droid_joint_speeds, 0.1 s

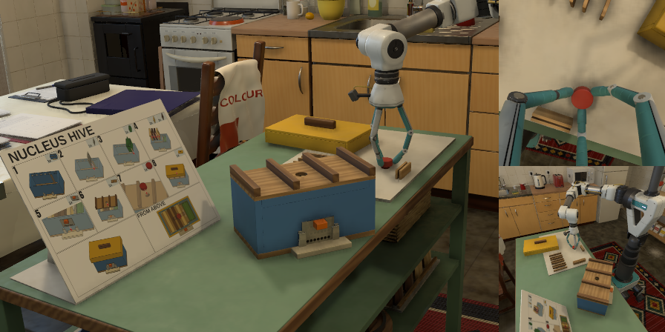R joints 98 60 -107 113 -95 77 -25, 449 -227 31, 0 0 -100, -20 -98 0, 32, tips 0 -22 200, 20 11 199, -20 11 200. Torso joints 278. Base. Camera -80 1395 631, 47 -82 -34, -87 -48 -5

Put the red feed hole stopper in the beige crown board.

[0.00, 0.00, 0.00, 0.00, 0.00, 0.00, 0.00, 0.91, 0.000, 0.022, -0.004, -0.026, -0.010, -0.003, 0.022, -0.013, -0.002, 0.000, 0.000, 0.000, 0.00]
